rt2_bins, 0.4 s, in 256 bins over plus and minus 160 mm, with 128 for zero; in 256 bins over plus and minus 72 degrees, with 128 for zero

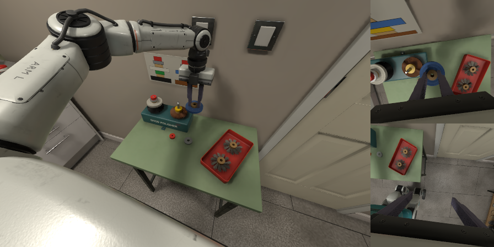R 320 -312 373, 0 0 -100, 0 -100 0, 128. L 585 163 180, 1 0 -100, 6 -100 0, 32. Base. Head 22 48. Camera 143 30 545, 62 25 -74, 38 -93 0

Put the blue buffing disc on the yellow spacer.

0 128 128 128 128 128 128 0 134 187 146 128 128 127 255 128 128 128 128 128
